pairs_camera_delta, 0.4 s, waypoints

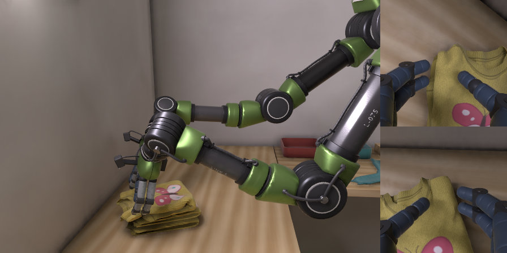R -165 162 1007, -40 91 5, -4 -7 100, 35, tips 0 -27 145, 12 26 147, -12 26 146. L -130 194 861, -27 91 31, -25 -37 89, 36, tips 0 27 146, 12 -26 147, -12 -26 147. Base. Camera 467, -3 -97 -23

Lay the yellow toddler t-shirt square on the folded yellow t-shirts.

R: position x=-8 y=+31 z=+6 grip=+1 thumb thumb_x=+0 thumb_y=+0 thumb_z=+0 index index_x=+0 index_y=+0 index_z=+0 middle middle_x=+0 middle_y=+0 middle_z=+0 | L: position x=-7 y=+30 z=+5 rotation rx=-0.1 ry=+0.1 rz=+0.0 grip=-1 thumb thumb_x=+0 thumb_y=+0 thumb_z=+0 index index_x=+0 index_y=+0 index_z=+0 middle middle_x=+0 middle_y=+0 middle_z=+0 | base forward=+0 left=+0 turn_left=+0.0
